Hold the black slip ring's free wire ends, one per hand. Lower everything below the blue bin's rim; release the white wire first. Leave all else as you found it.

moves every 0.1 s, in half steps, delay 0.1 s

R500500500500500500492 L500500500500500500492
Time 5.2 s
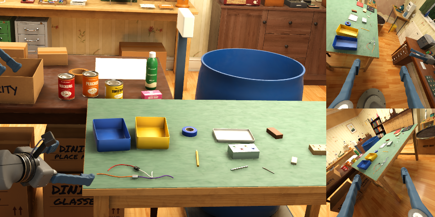C523 R452655525548535581575531442124e379652403 L390624604575563480496475403124e297624675

R501502503 L506504501
R502504508498498499485 L517512503501502498485
R502508520497496498500 L535524504503504499500
R505512531493494496477 L556538507504506498477
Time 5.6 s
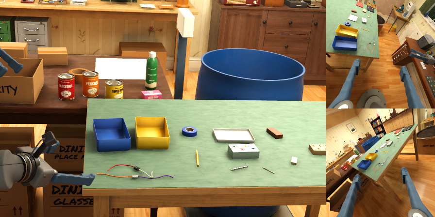C523 R452656527547535581576531442110e381652403 L393626605575563480494476403113e298626674

R507516543491490495500 L578552508505508496500
R508520553491488495492 L593564510506512494492
R508522558490488494500 L602570511507512492500
R508524558489488496492 L606572513507512492492
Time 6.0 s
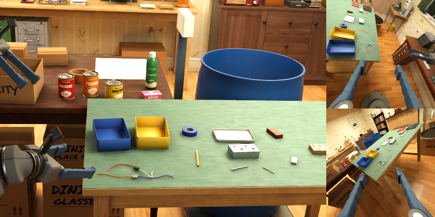C523 R453659534544538582580526445093e390648405 L406635606575562478488479403093e303631673

R508522558489488496500e581456531 L608572514508512493500
R509524556488488493492e570480538 L608572514508512493492
R509524556488488493500e558516548 L608572514507512492500
R509524556488488493493e547542555 L608572514507510492493
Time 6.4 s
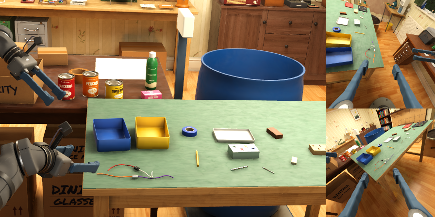C523 R455663546539543581585518450077e406642413 L428650609575561474479485403077e314642668

R507522560489486496500e543554562 L608574514507510492500
R507524560489486496492e539556564 L608572514507510492492
R507522560490486494500 L608574514507512492500
R507524560490488494492 L608572514507512492492
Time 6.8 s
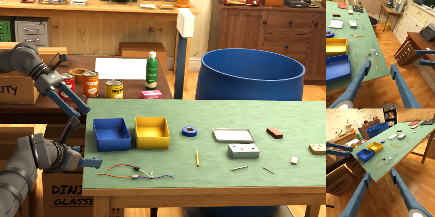C523 R456668557534548581589511456062e414652424 L448663611575559471471489405062e324648661

R510522559490488494500 L608572514508512493500
R510524559490488494493 L608570514508510493490
R510524559490488494500 L608570514508510491500
R507526560490488494493 L606572513507510492488
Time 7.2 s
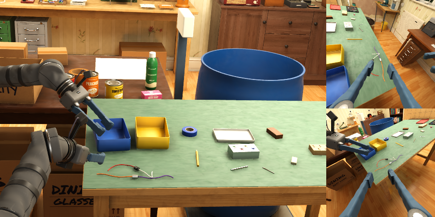C523 R458672568529552580593505463047e420659437 L467677613575558467463495407044e337652652

R508528565489488496500 L598572511507508492500
R510534571491490495500 L588568505506506494500
R512540572495494497500 L567562500505504496500
R511544569 L550556497
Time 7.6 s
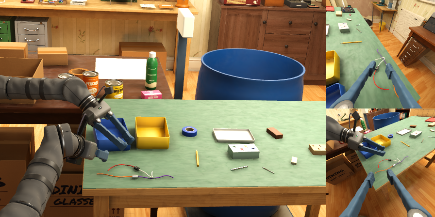C523 R460678580526556579595501469040e424665450 L483689614574557465458499409032e351653639

R508538558498500499500e499536562 L534544494
R505530542e496528546 L522532494
R504516525e496518528 L511516497
R503508511 L505506499
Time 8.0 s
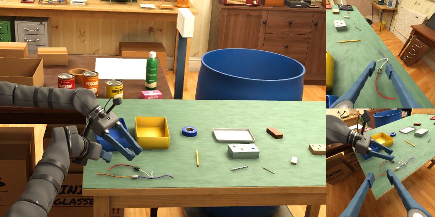C523 R461684588525556579595500469040e424669458 L487696613575557465458500409032e355653633

hold
hold
hold
L505512499500500500496
L510524494
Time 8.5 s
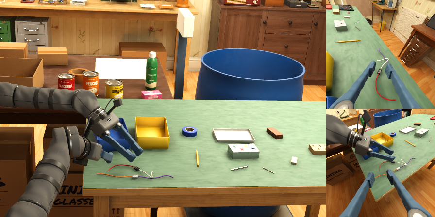C523 R461684589526556579595500469040e424670460 L488696613575557466458500409032e356654632

L515538490
L518542489
L514538492
L509528496
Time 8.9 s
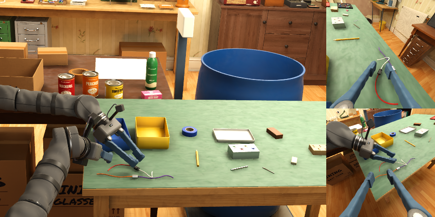C523 R461684589526556579595500469040e423670460 L490703612575557465458500409028e360654625

hold
hold
L501502498
L500502500500500500480
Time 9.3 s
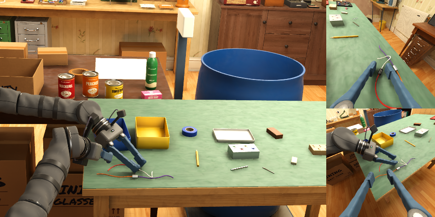C523 R461684589526556579595500469040e424670460 L491705611575557466458500409028e360654624

hold
L500500500
hold
hold
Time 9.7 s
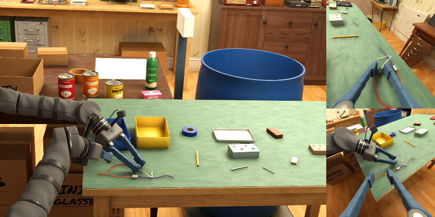C523 R461684589526556579595500469040e423670460 L491705611575556466458500409010e360654623

hold
hold
L500500500500500500497
hold
hold
L500500500500500500505
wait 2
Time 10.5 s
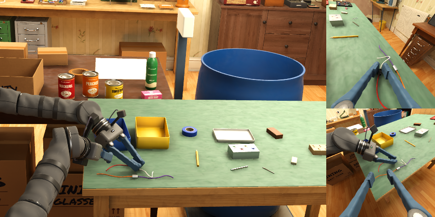C523 R461684589526556579595500469040e423670460 L491705611575557466458500409009e360654623

hold
hold
hold
L500486500
L498470499500502500500
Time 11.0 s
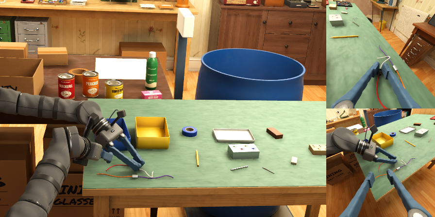C523 R461684589526556579595500469040e423670460 L491705611575557466458500409009e360654624

L498442499500506500500
R501500503 L497420498500508500500
R504504509503500499500 L495402497502512501500
R507508520 L491400495501516503500
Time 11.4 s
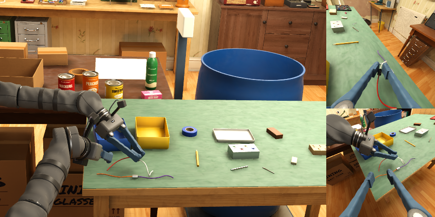C523 R461684590526556579595500469040e423670460 L491692611574557463455500411009e359650629

R512516535506500497500 L490402494501520503500
R515520546509500496500 L487408490499522502500
R515520541509500496500 L488428493500518500500
R510514531 L491450495500514500500
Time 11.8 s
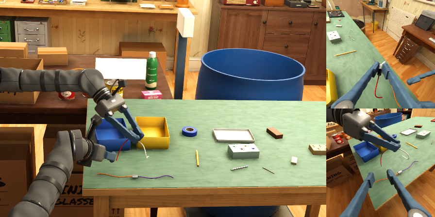C523 R464688597527552581595500469040e422674466 L489676610568558455444500417009e361640633

R506506517504500500500 L495474497
hold
R502500501
hold
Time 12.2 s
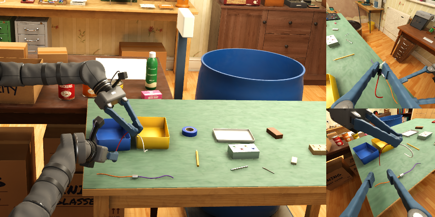C523 R465688599526550582595501469040e422674468 L488672609566558452442500419009e361638633

hold
hold
hold
hold
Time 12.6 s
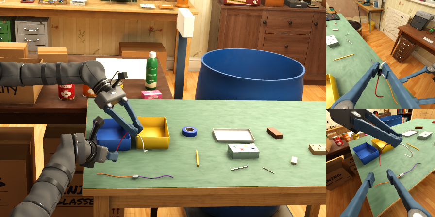C523 R465688599526550582595501469040e422674468 L488672609566558452442500419009e361638633

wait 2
R505504515504504498497
R511508532509508496493
R516514556516514493500e477532547
R523518569518516492486e482528554
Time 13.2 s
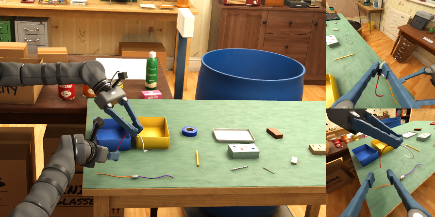C523 R466689602530547583594500466040e421676470 L488672609566558453442500419009e361638633

R523516571516514493500e493512556
R524510562512508495500e506498550
R518506545506504497500e507494539
R514504531e506494529
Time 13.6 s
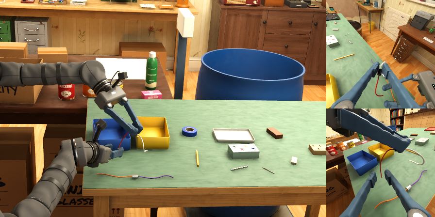C523 R470692614537538585592500460026e420679480 L488672609566558453442500419009e361638633

hold
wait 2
R500500500500500500474
hold
hold
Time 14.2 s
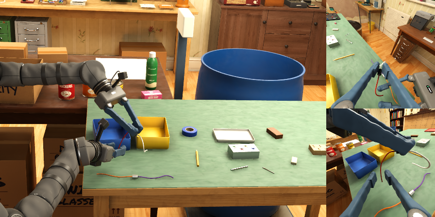C523 R471692617538537585591500459026e421678483 L488672609566558452442500419009e361638633

hold
hold
hold
hold
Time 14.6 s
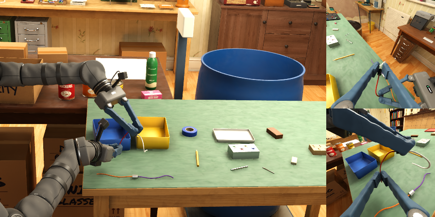C523 R471692617538537585591500459000e421678483 L488672609566558452442500419009e361638633

hold
R496490495497500501500 L497498501499500502500
R491476488496500502500 L496496502498500503500
R485454475494500503500 L492490502496500507500
R481436466490500506500 L489488503494502510500
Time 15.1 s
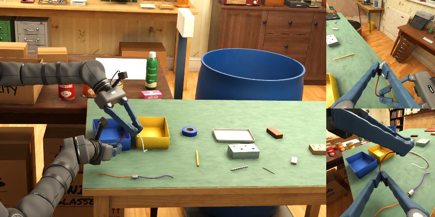C523 R471691616537539584591500459000e421677483 L488672609566558452442499419009e361638633

R477422459485500505500 L485484503491502511500
R476416461484500507500e535454483 L484484504491502511500
R482414467482500508500e539448497 L483482506490500513500
R491414476482500508500 L483482506492500514500
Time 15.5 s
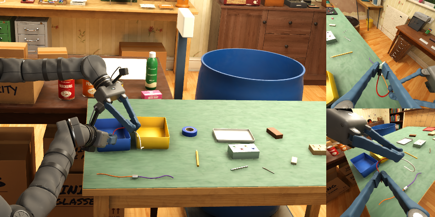C523 R466676609536547581591500459000e428669478 L485669610561560449441491420009e362634634

R497414485482500508500 L484482504492500514500
R501422491482498508500 L482484503491500511500
R503436495484498507500 L486486504492502509500
R504456498490500506500 L491490504494500506517
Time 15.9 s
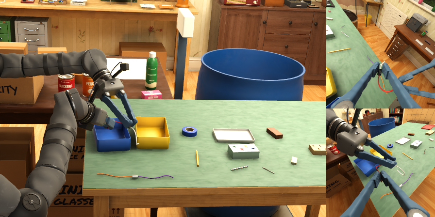C523 R466663606534556576591500459000e434660481 L482666611557562446442483420009e362632634

R501476498
L498498499499500502500
hold
L498500499
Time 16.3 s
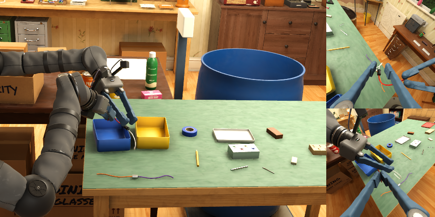C523 R466657606533560573591500459000e437654483 L481665611555562444443479421026e363630634

L494494506
R503498499 L489488512500500500507
R504496498 L476480521
R503492495 L464478526503498499505
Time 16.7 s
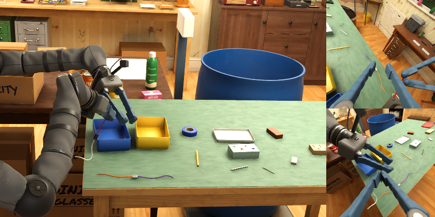C523 R466657606533560573591500459000e437654483 L480664612555562444443479421033e361630637

R503490495497500501500 L447494527505494496500e433538568
R502488497 L436516518507488492500
R502486497496500502500 L426542508509484492500
R501488498496500502500 L425558498510482490500
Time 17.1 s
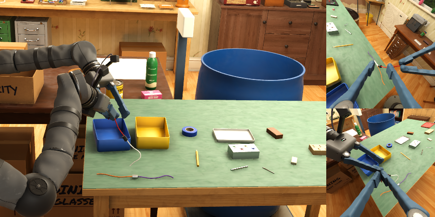C523 R467655605533561573591500459000e437653483 L472663616559562448446483418038e351636647

R501490498 L433572489510482490500
R500494500497500501500 L443580483510484490503
L454582480510486490503
L458580480508486491503
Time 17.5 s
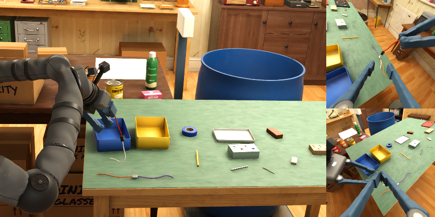C523 R467653605532562571591500459000e438650484 L459677615569562462456494410038e331651656

L466572483507488492503
L474556485506490494500
L486534492
hold
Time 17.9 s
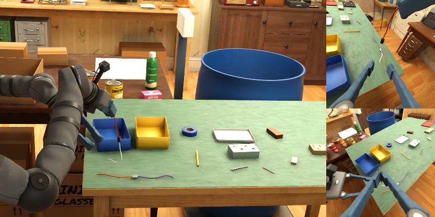C523 R467653605532563571591500459000e438650484 L453689612574560470463500407041e324658656

L498504499
hold
hold
hold
